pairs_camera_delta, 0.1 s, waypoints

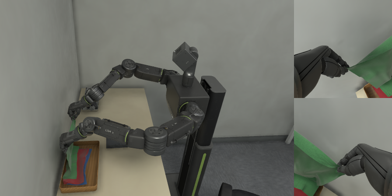R -420 114 1266, -29 84 46, -95 -18 -27, 0, tips 12 34 105, 18 45 106, 2 44 106, -11 38 103, -23 40 92. L -386 234 1062, -29 80 52, 95 17 27, 0, tips 12 -39 104, 19 -42 106, 3 -36 104, -11 -38 102, -24 -40 91. Base. Camera 1069, 7 -85 -52

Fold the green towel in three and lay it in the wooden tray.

R: position x=+8 y=+1 z=+2 rotation rx=+0.4 ry=+2.0 rz=-3.1 thumb thumb_x=+5 thumb_y=+31 thumb_z=-16 index index_x=-2 index_y=-18 index_z=-9 middle middle_x=+2 middle_y=-8 middle_z=-4 ring ring_x=+0 ring_y=+0 ring_z=+0 little little_x=+0 little_y=+0 little_z=+0 | L: position x=+8 y=+0 z=+2 rotation rx=+0.5 ry=+2.0 rz=-3.0 thumb thumb_x=+4 thumb_y=-23 thumb_z=-12 index index_x=-4 index_y=+18 index_z=-8 middle middle_x=+1 middle_y=+2 middle_z=-2 ring ring_x=+0 ring_y=+0 ring_z=+0 little little_x=+0 little_y=+0 little_z=+0 | base forward=+0 left=+0 turn_left=+0.0
